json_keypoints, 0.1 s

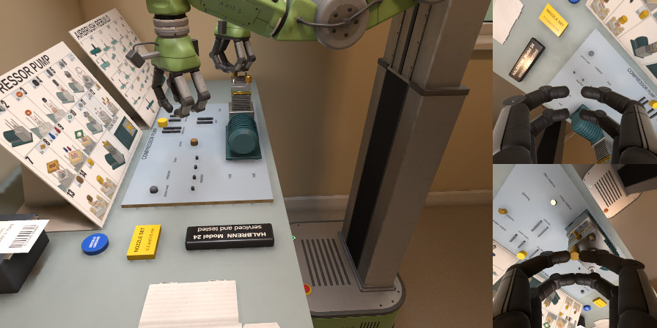R 389 -44 997, 8 9 -99, -78 63 0, 10, tips 18 -13 130, 18 13 130, -18 6 129, -18 -6 129. L 490 238 1007, 0 0 -100, 65 -76 0, 15, tips 19 15 131, 18 -16 131, -18 -15 130, -18 15 130. Base. Camera 389 846 1278, -4 -83 -55, -100 5 0
{"right": {"points": [379.9, -54.9, 1116.1, 400.6, -53.3, 997.0, 377.3, -34.3, 997.0], "thumb": [18.5, -12.8, 130.0], "index": [18.4, 13.3, 130.2], "middle": [-18.4, 5.8, 129.1], "ring": [-18.4, -6.1, 129.1]}, "left": {"points": [489.7, 237.7, 1127.1, 501.2, 224.6, 1007.0, 478.5, 251.2, 1007.1], "thumb": [18.6, 15.4, 130.8], "index": [18.4, -15.5, 130.8], "middle": [-18.4, -15.3, 130.4], "ring": [-18.4, 14.8, 130.3]}, "base": [0.0, 0.0, 0.000]}

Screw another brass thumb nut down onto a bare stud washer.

{"right": {"points": [381.8, -55.6, 1115.0, 399.1, -59.5, 996.0, 391.7, -41.0, 995.9], "thumb": [18.5, -7.8, 127.3], "index": [18.4, 4.7, 126.1], "middle": [-18.4, 0.7, 126.1], "ring": [-18.4, -0.9, 126.1]}, "left": {"points": [490.5, 238.1, 1126.6, 501.8, 224.9, 1006.6, 479.2, 251.5, 1006.6], "thumb": [18.6, 15.2, 130.7], "index": [18.4, -15.6, 131.0], "middle": [-18.4, -14.5, 130.4], "ring": [-18.4, 15.1, 130.5]}, "base": [0.1, 0.0, 0.000]}
